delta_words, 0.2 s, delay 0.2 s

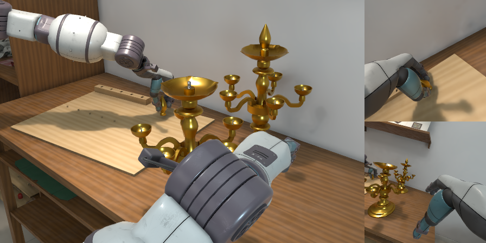R 96 386 566, 3 86 52, 65 -41 64, 119, tips 21 -14 152, 30 130 154, 6 130 155. L -85 601 1435, 2 100 2, -60 3 -80, 22, tips 22 -36 153, 34 -77 155, 8 -79 154. Base. Camera 664, -1 42 91, 100 3 0

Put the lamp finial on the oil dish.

R right 0t500500500i500500500m500500500 L up 20 close 15t502482495i498509497m500509497 B500500500
